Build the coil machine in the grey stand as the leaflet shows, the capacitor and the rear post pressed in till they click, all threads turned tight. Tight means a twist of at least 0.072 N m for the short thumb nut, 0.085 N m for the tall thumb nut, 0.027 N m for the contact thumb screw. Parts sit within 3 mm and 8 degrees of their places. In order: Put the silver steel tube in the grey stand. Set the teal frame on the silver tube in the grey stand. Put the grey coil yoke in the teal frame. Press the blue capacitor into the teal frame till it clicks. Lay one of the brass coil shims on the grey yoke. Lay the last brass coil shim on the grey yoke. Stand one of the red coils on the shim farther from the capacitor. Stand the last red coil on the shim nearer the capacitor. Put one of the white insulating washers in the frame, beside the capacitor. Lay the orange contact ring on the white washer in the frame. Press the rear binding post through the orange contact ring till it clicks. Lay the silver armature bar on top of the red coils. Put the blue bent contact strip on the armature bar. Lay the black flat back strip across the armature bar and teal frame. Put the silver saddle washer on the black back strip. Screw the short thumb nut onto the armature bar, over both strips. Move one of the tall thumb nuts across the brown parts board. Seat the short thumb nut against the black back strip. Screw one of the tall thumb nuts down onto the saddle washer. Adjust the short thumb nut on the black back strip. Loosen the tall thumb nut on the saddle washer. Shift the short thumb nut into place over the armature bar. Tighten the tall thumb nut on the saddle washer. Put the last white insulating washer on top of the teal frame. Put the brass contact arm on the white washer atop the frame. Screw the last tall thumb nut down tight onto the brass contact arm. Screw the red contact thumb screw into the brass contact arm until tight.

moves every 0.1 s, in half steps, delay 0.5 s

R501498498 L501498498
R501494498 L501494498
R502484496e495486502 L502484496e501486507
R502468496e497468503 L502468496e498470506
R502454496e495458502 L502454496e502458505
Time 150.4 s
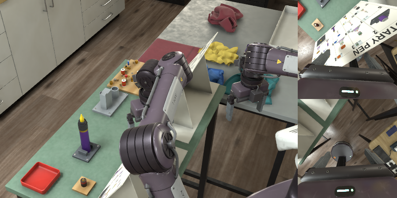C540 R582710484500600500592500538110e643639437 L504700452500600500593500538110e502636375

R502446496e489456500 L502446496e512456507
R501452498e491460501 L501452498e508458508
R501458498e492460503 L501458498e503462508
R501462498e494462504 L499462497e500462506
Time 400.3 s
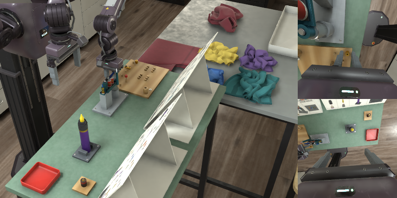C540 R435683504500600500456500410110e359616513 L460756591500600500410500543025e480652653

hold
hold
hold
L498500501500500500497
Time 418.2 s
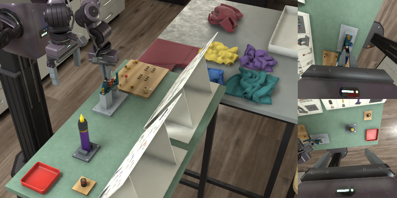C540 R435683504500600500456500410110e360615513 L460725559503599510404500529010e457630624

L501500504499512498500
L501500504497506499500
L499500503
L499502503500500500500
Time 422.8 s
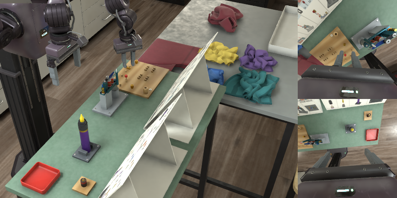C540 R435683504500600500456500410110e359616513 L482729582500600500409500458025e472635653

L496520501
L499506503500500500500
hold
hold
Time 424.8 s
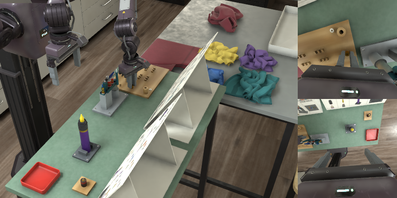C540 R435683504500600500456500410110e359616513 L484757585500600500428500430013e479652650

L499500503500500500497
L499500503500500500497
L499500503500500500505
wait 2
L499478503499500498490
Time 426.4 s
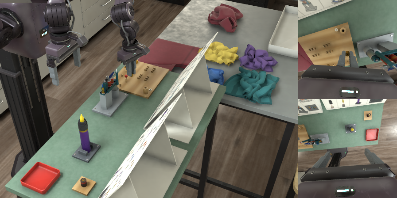C540 R435683504500600500456500410110e359615512 L484740584500600500428500430012e476642654

L443478432500498500500e475494433
L444500434e480506431
L447516439e484514436
L458524452e488518447
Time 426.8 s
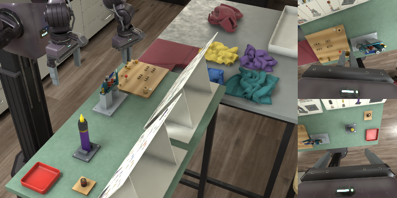C540 R435683504500600500456500410110e359616513 L479718578500600500428500430012e469631651

L466526465e491518459
L477526480
L489522491
L495512497
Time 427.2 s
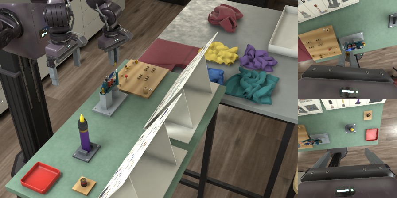C540 R435683504500600500456500410110e360615513 L466712563500600501429501430012e463628637

hold
hold
hold
L499502503
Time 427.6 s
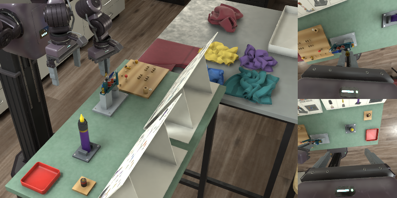C540 R435683504500600500456500410110e360615513 L459718554500600500429500430012e461631628

L499504504
L499506504
L499506504
L499506503
L499506503
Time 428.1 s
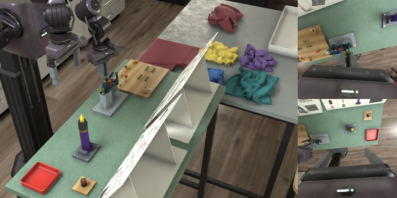C540 R435683504500600500456500410110e360616513 L458720553500600500429500430012e461632627

L499506503
L499504503
L499504503
L499504504
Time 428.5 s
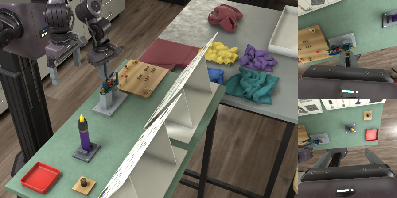C540 R435683504500600500456500410110e359616513 L458721553500600500429500430012e462633627

L499508504500502500500
hold
L499498503500500500500
hold
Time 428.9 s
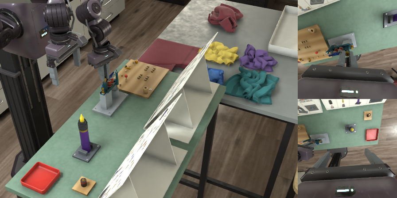C540 R435683504500600500456500410110e359616513 L458723553500600500429500430012e462634626

hold
hold
hold
hold
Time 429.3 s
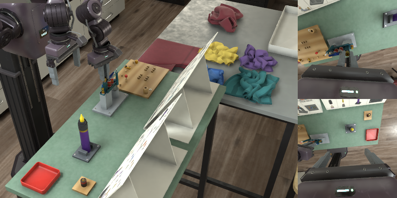C540 R434683504500600500456500410110e360615513 L458723553500600500428500430012e462634626

L499500504500544500500
L499500503500588500500
L497502503500600500500e477476495
L497502503500602500500
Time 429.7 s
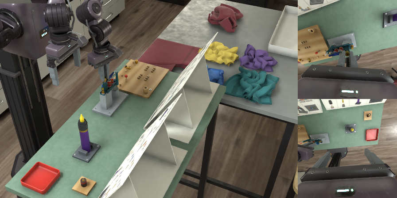C540 R435683504500600500456500410110e360616513 L458723553500600500428500430012e462634626

L499502503500602500500
L499502503500602500500e475480493
L499502503500602500500
L499502503500602500500
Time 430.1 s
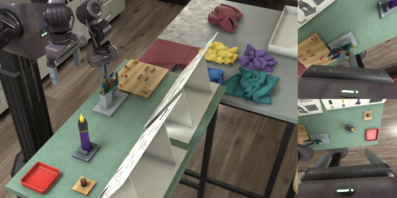C540 R435683504500600500456500410110e359615513 L458723553500600500410500457012e461632626

L499502503500602500500e470480491
L499502503500602500500
L499502503500602500500
L499502503500602500500
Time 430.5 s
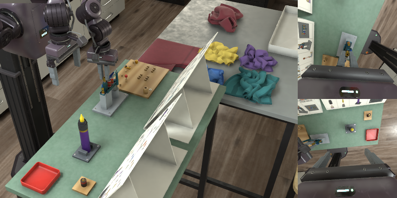C540 R435683504500600500456500410110e360616513 L458723553500600500403500524012e455626626

L499502503500602500500e485494492
L499502503500602500500e501502496
L499502503500602500500e505506496
L499502503500602500500e503506497
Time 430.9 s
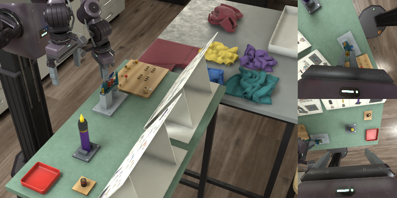C540 R435683504500600500456500410110e360616513 L458723553500600500449500586012e449621626

L499502503500602500500e503504495
L499502503500602500500e501502496
L499502503500602500500e498502494
L499502503501602502500e501504496
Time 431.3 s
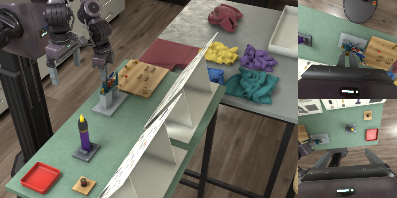C540 R435683504500600500456500410110e360615513 L458723553500600500534500594012e446619625

L499502503501602502500e505506496
L499502503500602500500e505506496
L499502503500602500500e501504496
L499502503501602502500e499502496
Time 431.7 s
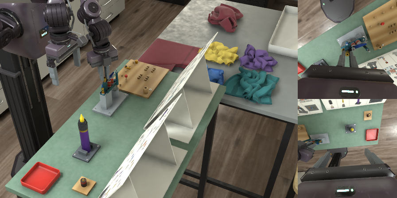C540 R435683504500600500456500410110e360615513 L458723553500600500590500543012e446619625

L499502503501602502500e501504496
L499502503500604500500e505506496
L499502503500602500500e505506496
L499502503501602502510
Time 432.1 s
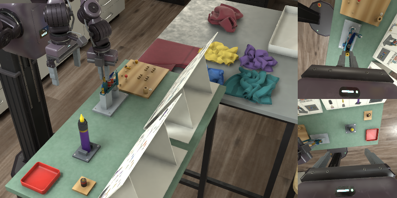C540 R435683504500600500456500410110e360615513 L458723553500600500594500466012e446619625

L499502503501602502500e482494491
L499502503500596500500
L499502503500558500500
L499498503500518500500
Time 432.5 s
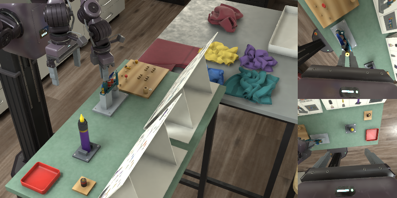C540 R435683504500600500456500410110e360616513 L458723553500600500542500409012e446619625

L499498504500502500500
L499498504
hold
hold
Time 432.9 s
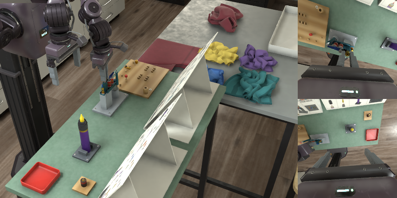C540 R435683504500600500456500410110e360615513 L458724553500600500468500405021e442618624

hold
L499500503500456500500
L499500503499412498500
L499498503499400498500
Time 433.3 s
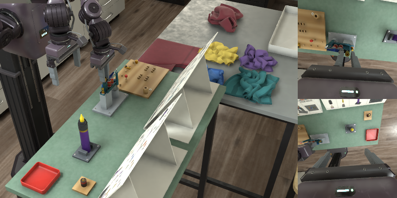C540 R435683504500600500456500410110e360615513 L458724553500600500460500409022e441617624

L499498503500400500500
L499498503498398501500
L499498503499398498500
L499500504499398498500
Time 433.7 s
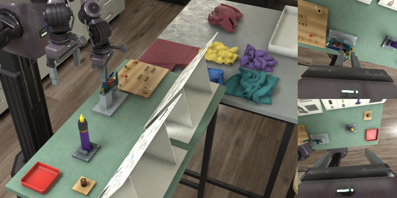C540 R435683504500600500456500410110e360615513 L458724553500600501473500404022e443618624

L499500503500398500500
L499498503500398500500
L499498504500398500500
L499500504499398498500
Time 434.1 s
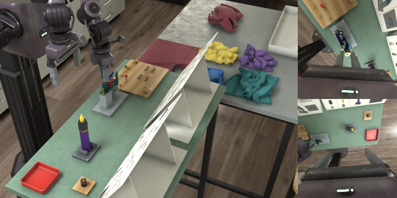C540 R435683504500600500456500410110e360615513 L458723553500600500557500418022e450622626

L497500503499398498500
L497498503500398500500
L499498503500400500500e515524495
L499500503499400498500e505512494
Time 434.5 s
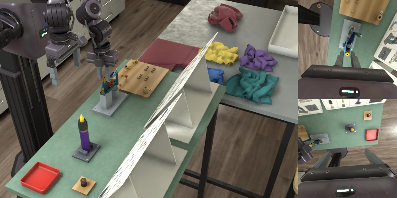C540 R435683504500600500456500410110e359615513 L458723553500600500598500482022e456627626

L499500503499398498500e501506496
L499498504500398500500e499500496
L499498504500398500500e499500496
L499500503500398500500e499502496
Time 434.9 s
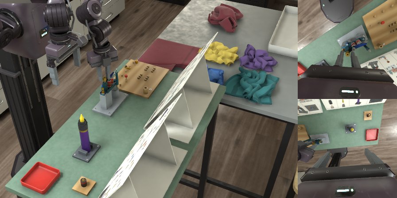C540 R435683504500600500456500410110e359615513 L458723553500600500582500557022e462633626

L499500503500398500500e496500495
L499498503499398498500e499502496
L497498503499398498500e499502496
L497500505500398500500e499502496
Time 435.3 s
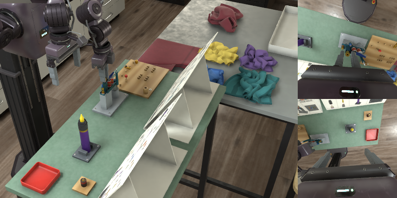C540 R435683504500600500456500410110e359615513 L458723553500600500518500598022e463635626

L499500504500398500500e499500496
L501498502500398500500e497500497
L499498503500398500500e501506496
L499498503500398500500e501504497
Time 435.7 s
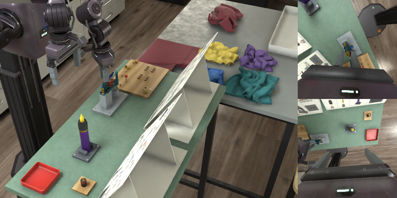C540 R435683504500600500456500410110e359615513 L458723553500600500443500582022e462635626

L499498503499398498486e501504497
L499500504499398498500
L497500505500404500500e503508497
L499498503500442500500
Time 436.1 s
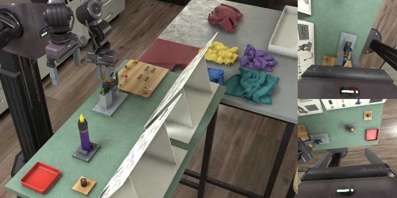C540 R435683504500600500456500410110e359615513 L458724553500600500402500518022e462634626

L499498503500480500500
hold
hold
hold
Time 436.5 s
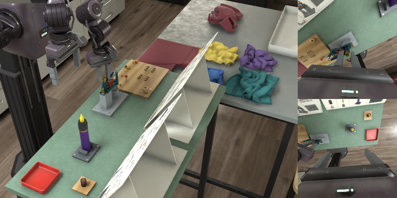C540 R435683504500600500456500410110e359616513 L458724553501600500413501451022e464636626

hold
L499498503498544501500e489486499
L499498503498588501500
L499498504500602500500
L499498503500602500500e478476496
L499498503500602500500
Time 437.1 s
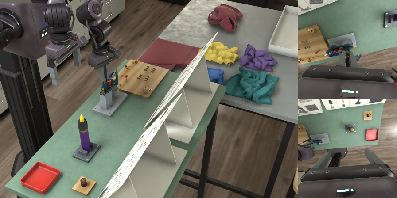C540 R435683504500600500456500410110e359615513 L458724553500600501429500430012e463636626

L499498504500602500500
L499498504500602500500e474476496
L499498503500602500500
L499498503500602500500
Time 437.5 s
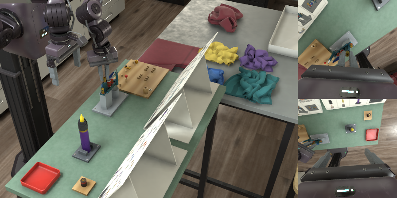C540 R435683504500600500456500410110e359616513 L458724553500600500403500476012e460632626

L499498504500602500500e471478494
L499498504498600501500
L501498502498602501500
L501498502500602500500
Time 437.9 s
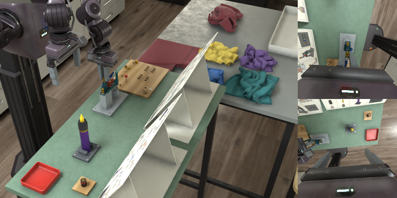C540 R435683504500600500456500410110e360615513 L458724553500600500414500552012e455626626

L499498503500602500500e490498495
L499498504500602500500e499502498
L499498503500602500500e499502496
L499498503500602500500e501502496
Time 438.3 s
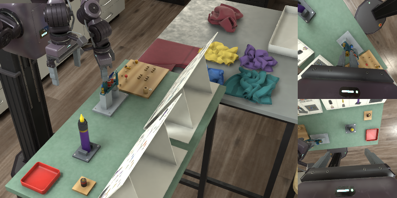C540 R435683504500600500456500410110e360615513 L458724553500600500476500597012e449621626

L499498503500602500500e503504497
L499498503500602500500e503504497
L499498503500602500500e499502496
L499498503500602500500e497500497
